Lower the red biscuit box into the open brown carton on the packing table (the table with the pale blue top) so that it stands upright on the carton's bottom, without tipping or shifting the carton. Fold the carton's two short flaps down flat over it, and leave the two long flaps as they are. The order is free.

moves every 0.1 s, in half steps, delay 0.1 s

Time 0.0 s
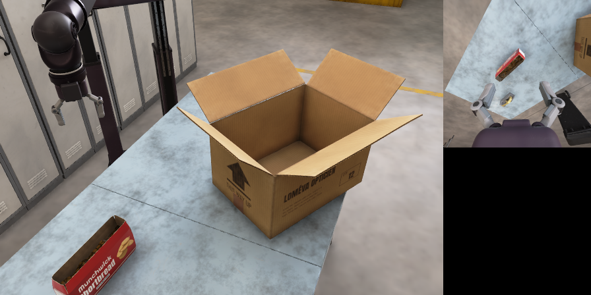C538 R421612422500600500594500533070e417564447

hold
R501500494497508502500
R502500486491520504500
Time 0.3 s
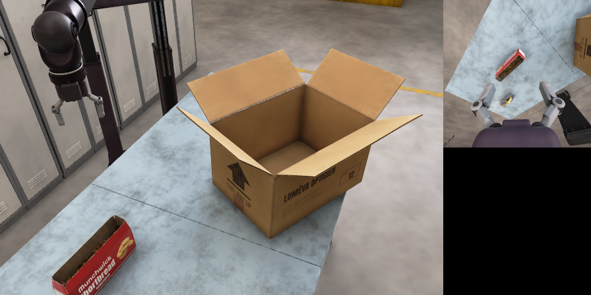C538 R421612422500600500595500533070e417564447

R503498480486528508500
R503498480484530509500
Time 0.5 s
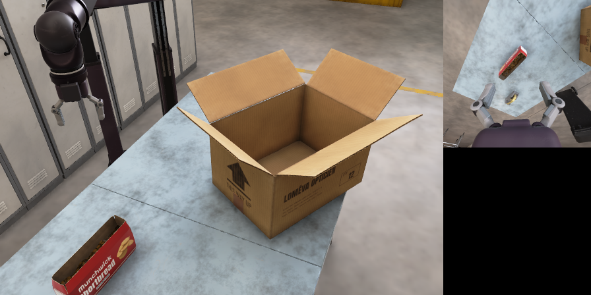C538 R421612420497600496597503524070e418564447

R503496480485528506500
R503496480484528504500
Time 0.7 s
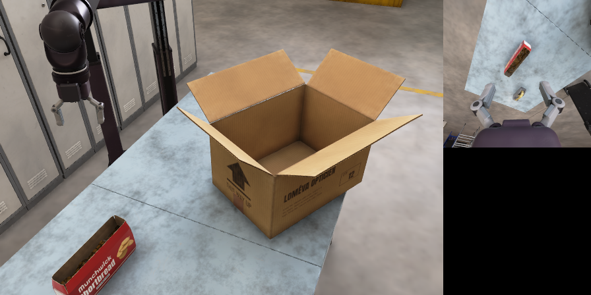C538 R421612418493599491599508513070e420564447

R503494480482528506500
R506494481481528504500
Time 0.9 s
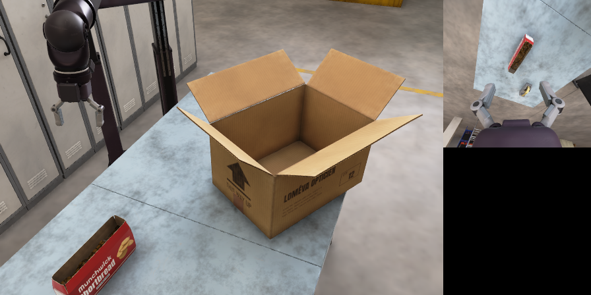C538 R422612416491599486600510502070e421564448

R508492480482528503500
R505492479481528501500
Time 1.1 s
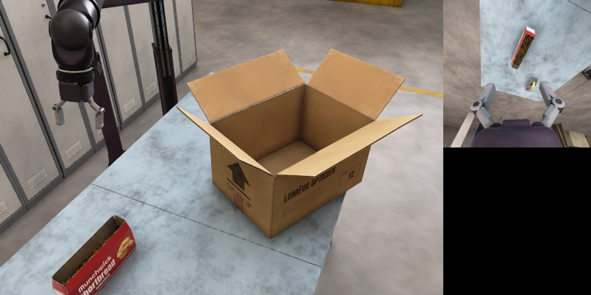C538 R422611414487597480599511491070e423564448

R506492478480528500500
R508492480480528500500
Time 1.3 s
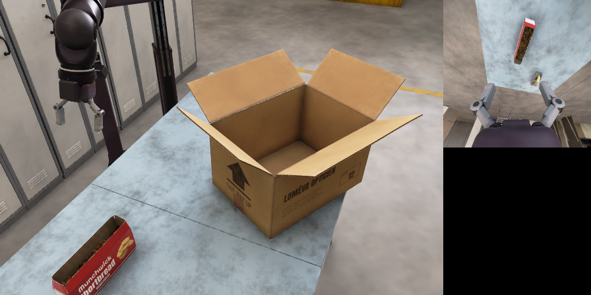C538 R423610411485596475597510479070e425563448

R508490480480526500500
R509488481479524498500
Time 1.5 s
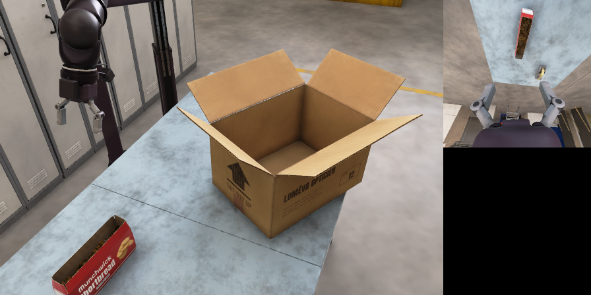C538 R424609409482594470595508469070e427564449

R509488481479522498500
R507488483482520498500
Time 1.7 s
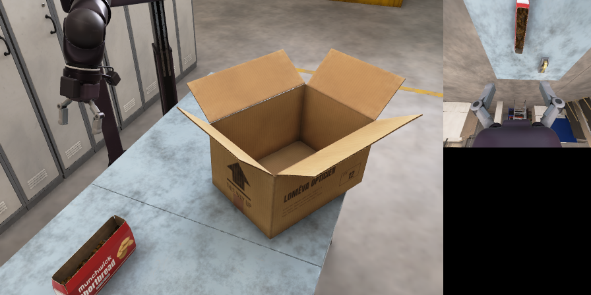C538 R425608407480591464592504460070e429564449

R506492488488514497500
hold
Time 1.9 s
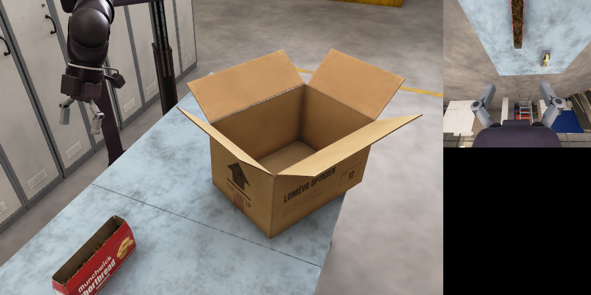C538 R426607405478589460588501453070e431564450

R499498498
hold
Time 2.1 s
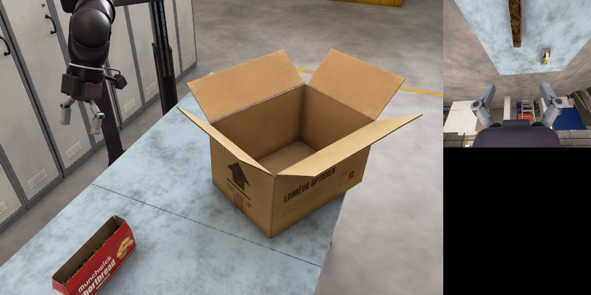C538 R426607405478589459588500452070e431564450

R500500500498500501500
R500502500
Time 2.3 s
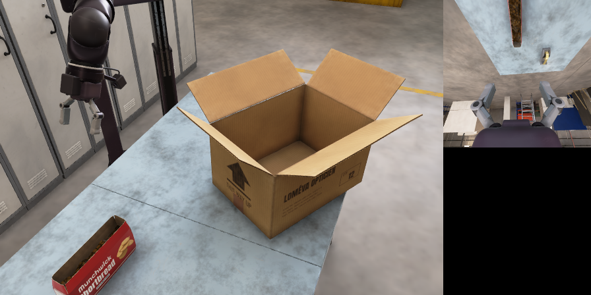C538 R426607405478589459588500452070e431563450

R500508500e500508500
R500518500e500518500
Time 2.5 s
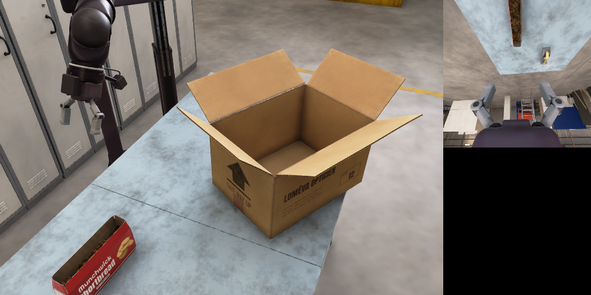C538 R426607405478588459588500452070e431564450

R500528500e500528500
R500534500e500534500
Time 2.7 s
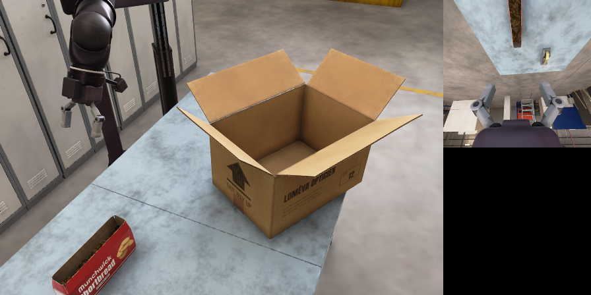C538 R426609405478588458588500452070e431566450

R500542500e499540498
R500550500e498544497
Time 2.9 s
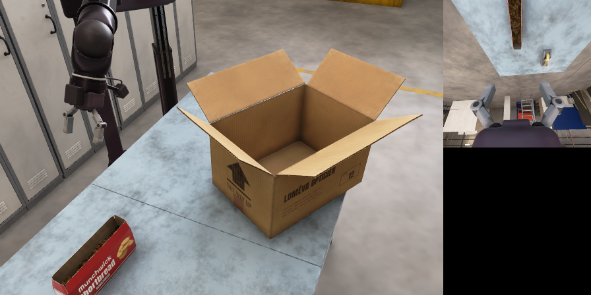C538 R426613405478588458588500452070e431569450

R500558500e498546494
R500558500500500500500e498544494
